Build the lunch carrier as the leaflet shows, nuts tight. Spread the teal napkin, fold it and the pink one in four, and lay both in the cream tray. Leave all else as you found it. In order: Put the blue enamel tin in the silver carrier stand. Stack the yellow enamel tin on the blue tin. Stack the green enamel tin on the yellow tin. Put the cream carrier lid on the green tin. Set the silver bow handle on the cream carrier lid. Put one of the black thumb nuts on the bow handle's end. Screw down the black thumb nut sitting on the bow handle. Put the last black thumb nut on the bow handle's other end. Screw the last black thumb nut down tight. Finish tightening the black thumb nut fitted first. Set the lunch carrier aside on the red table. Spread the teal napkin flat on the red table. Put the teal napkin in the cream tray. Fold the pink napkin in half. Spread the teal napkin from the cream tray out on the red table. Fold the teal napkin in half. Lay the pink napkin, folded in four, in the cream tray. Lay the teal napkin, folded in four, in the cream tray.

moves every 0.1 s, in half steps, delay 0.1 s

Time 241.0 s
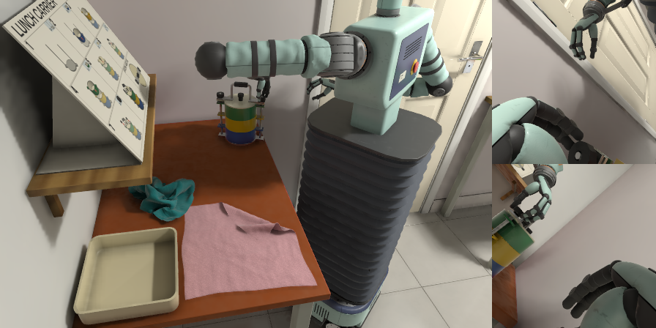C536 R567660593428570506431428506022t513522605i518556606m504556605e683636567 L513643551500600500451500413033t513484605i518438606m503438605e477578466

L502492498
L502476498
L502458498
L500434500
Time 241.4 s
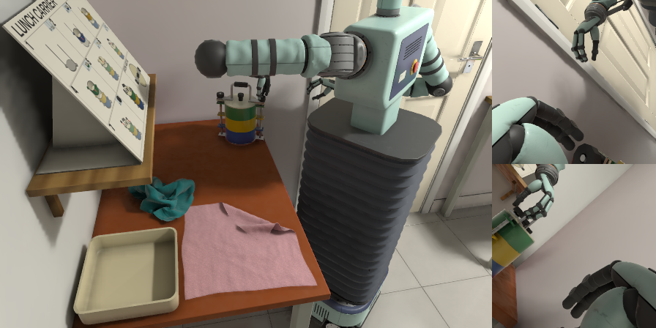C536 R567660593428570506431428506022t513522605i518556606m504556605e683636567 L513639551500600500451500413033t513484605i518438606m503438605e477577466

L502420500
L502430498
L502450498
L502474500
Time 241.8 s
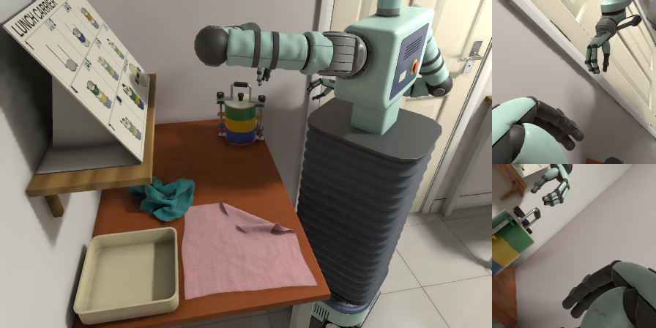C536 R567660593428570506431428506022t513522605i518556606m504556605e683636567 L513625551500600500451500413033t513484605i518438606m503438605e477568464

hold
hold
hold
hold
L498480498500494500500
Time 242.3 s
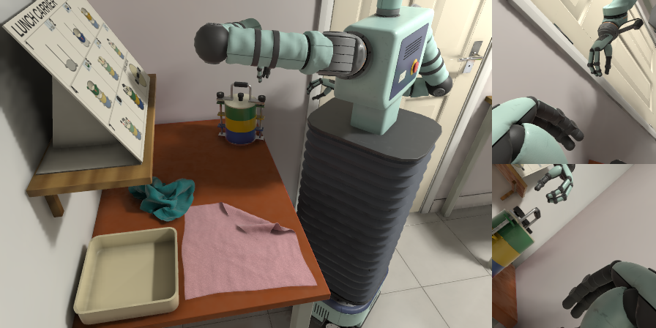C536 R567660593428570506431428506022t513522605i518556606m504556605e683636567 L513623551500600500451500413033t513484605i518438606m503438605e477567464

L492462499500486500500
L484446502500478500500
L474436503500470500500
L460440505500466500500
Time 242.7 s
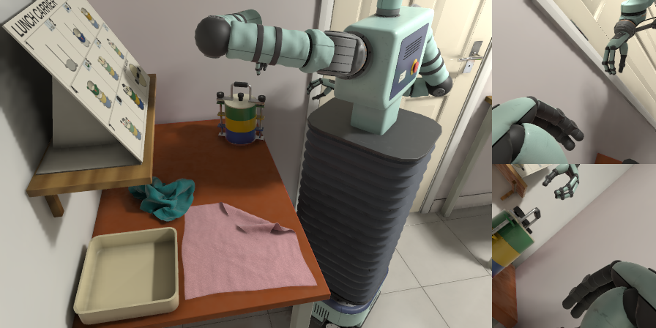C536 R567660593428570506431428506022t513522605i518556606m504556605e683636567 L510615552500600500463500407033t513484605i518438606m503438605e478562462

L449452509500466502500
L435468510500466502500
L425482512500464500500
L421496512500464500500
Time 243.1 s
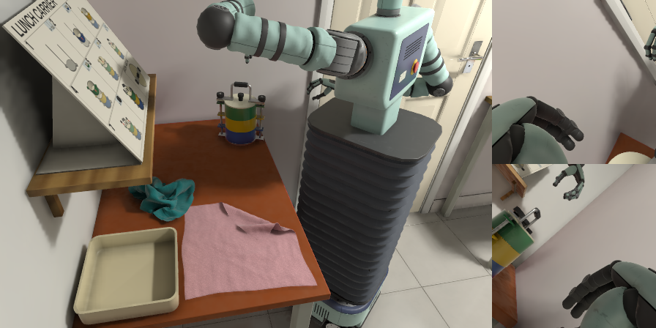C536 R567659593428570506431428506022t513522605i518556606m504556605e683636567 L497606554500600500488500401033t513484605i518438606m503438605e480556459

L421506514500464502500
L431520513500464502500
L445534509502464502500
L460554505502464502500
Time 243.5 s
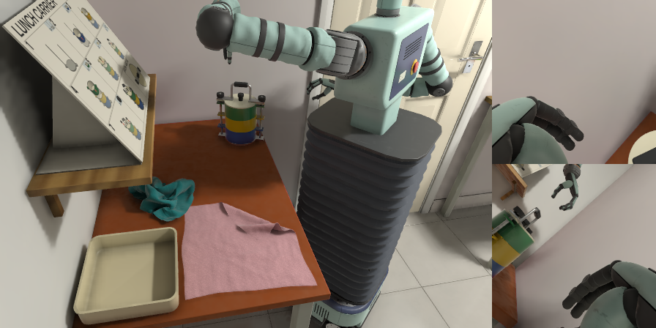C536 R567660593428570506431428506022t513522605i518556606m504556605e683636567 L481609557501600500516500401033t513484605i518438606m503438605e480557461

L472568504500466502500
L480574503500468502500
L486570504500470502500
L492554501500476500500
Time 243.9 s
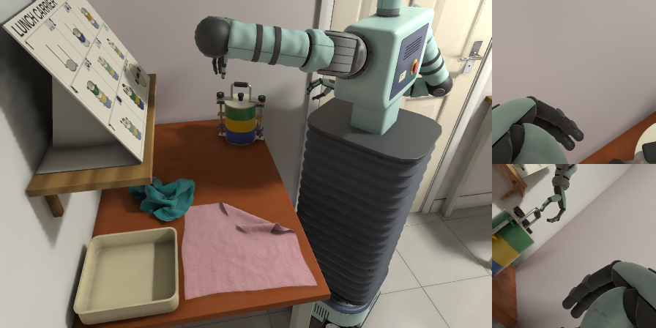C536 R567660593428570506431428506022t513522605i518556606m504556605e683636567 L474624558500600500541500409033t513484605i518438606m503438605e478563464

L496534499500484500500
L500516498
hold
hold
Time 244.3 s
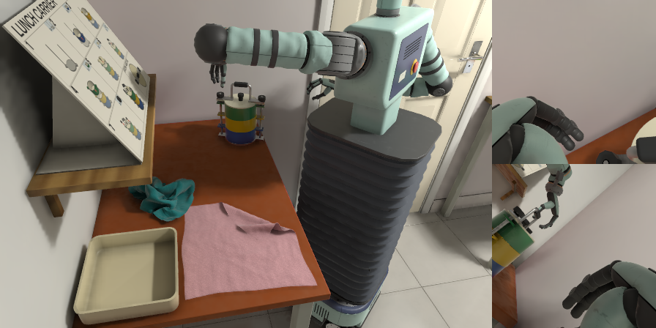C536 R567659593428570506431428506022t513522605i518556606m504556605e683636567 L473631558500600500550500413033t513484605i518438606m503438605e477567466

hold
L504514499e499506508
L506532501500504500500e499512506
Re500498500 L504536501
L504534499500502502500
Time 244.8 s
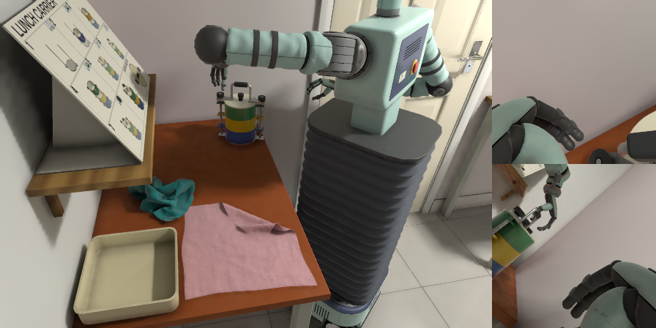C536 R567660593428570506431428506022t513522605i518556606m504556605e682636566 L473635558500600500548500412033t513484605i518438606m503438605e477569467

L504532499500502502500
L502518500
L502510498
hold
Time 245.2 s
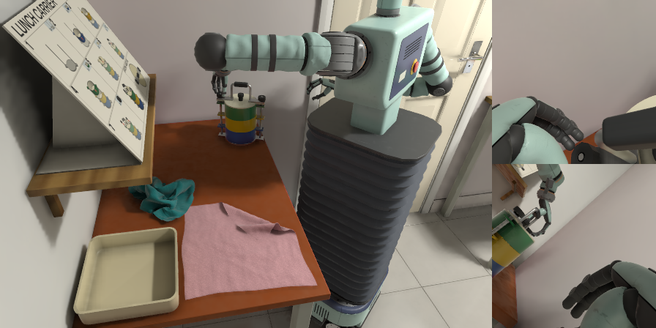C536 R567660593428570506431428506022t513522605i518556606m504556605e683635567 L474642558500600500547500412033t513484605i518438606m503438605e477573468

hold
L502496500500502500500t500496500i500504500m500503500
L502496500500506498500t500494500i500507500m500505500
L502496500500512498500t500494500
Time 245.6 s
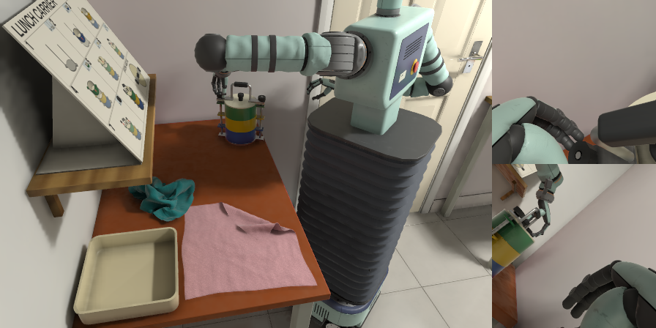C536 R567660593428570506431428506022t513522605i518556606m504556605e683635567 L474643558500600500546500411030t513482605i518440606m503440605e477574468

L500496498500518500500t500494500i500507500m500505500
L500498498500530502500t500500499i500507499m500505500
L502498498500542500500i500502499m500505500
L501498496500558500500t499495499i500505499m501500500
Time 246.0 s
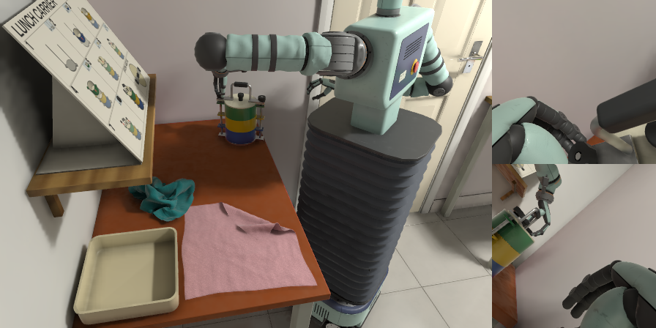C536 R567660593428570506431428506022t513522605i518556606m504556605e683635567 L474643558500600500529500404022t514480605i518446606m503445606e477573467

L501498496500572500500t499488498i499508498m501501499
L501496496500576500500t500482496i499512497m501503498
L501496496502578500500t500481495i499513496m500505498
L500498498502580498500
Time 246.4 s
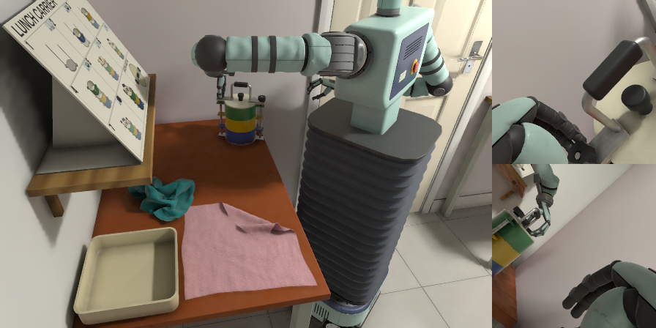C536 R568659593428570506431428506022t513522605i518556606m504556605e683635567 L474643558499600499477499403020t514478605i518445606m504444605e477574468

L500496498500578498500
L502496498500562500500t499483495
L502496500500544500500
L502496500500524500500
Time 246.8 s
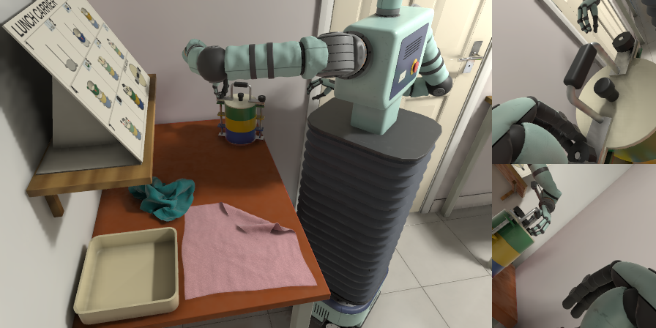C536 R567660593428570506431428506022t513522605i518556606m504556605e683635567 L474643558500600500432500426020t515478605i518446606m503445605e477583474

hold
L502496498500502500500
hold
hold
